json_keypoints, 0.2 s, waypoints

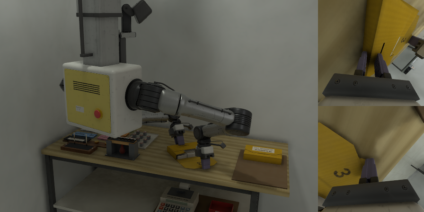R 407 -300 18, -15 -24 -96, -51 -81 28, 0. L 540 -59 38, -31 -49 -82, -45 -68 58, 23. Base. Camera -978 -1010 772, 78 57 -27, 59 -81 1
{"right": {"points": [425.0, -271.7, 133.1, 412.4, -291.8, 15.1, 402.2, -308.1, 20.6]}, "left": {"points": [576.6, -0.9, 136.1, 530.0, -74.0, 50.4, 549.1, -44.6, 25.7]}, "base": [0.0, 0.0, 0.000]}

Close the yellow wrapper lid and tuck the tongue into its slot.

{"right": {"points": [430.4, -259.9, 133.1, 416.4, -282.9, 15.7, 406.3, -299.1, 21.8]}, "left": {"points": [573.8, -2.4, 131.6, 527.4, -74.7, 45.1, 546.1, -45.9, 21.2]}, "base": [0.1, 0.0, 0.000]}
